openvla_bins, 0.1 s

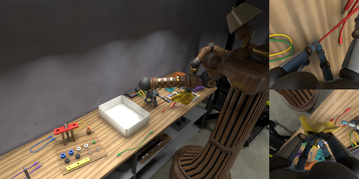R 530 10 1782, -6 84 54, -70 -42 58, 8, tips 0 -5 177, 13 6 179, 3 23 173, -13 7 179. L 212 156 1898, 25 85 46, 94 -9 -33, 164, tips 0 149 154, 6 15 181, 0 -34 132, -8 15 182. Base. Camera 1170, 5 -84 -54

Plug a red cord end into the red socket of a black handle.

129 127 128 128 128 128 1 128 128 128 128 128 128 128 128 128 128 128 128 128 128 128 128 128 128 213 128 128 128 128 128 128 128 128 128 128 128 128 128 128 128
